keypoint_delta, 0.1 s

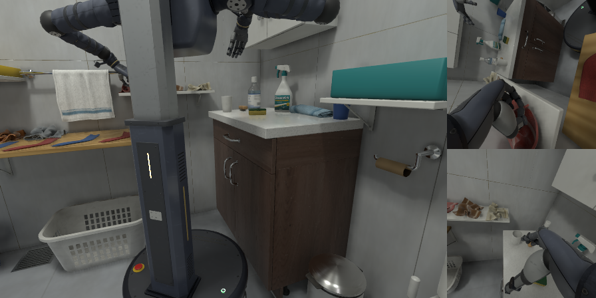R 38 -174 1179, -40 91 14, 15 -8 98, 96, tips 15 -11 123, 21 102 125, 4 104 125, -13 105 122, -28 104 103. L -561 -30 1378, 1 89 46, -98 -9 20, 0, tips 16 -39 107, 19 -51 108, 7 -45 63, -10 -43 56, -22 -42 51. Base. Camera 1000, -1 26 97, 100 3 0

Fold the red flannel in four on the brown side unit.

R500500500501500504499500495t500500501i500502500m500500500l500500500 L503482507496503494496502496t503490495i502509494m500500501r500500500l501501501 B500500500
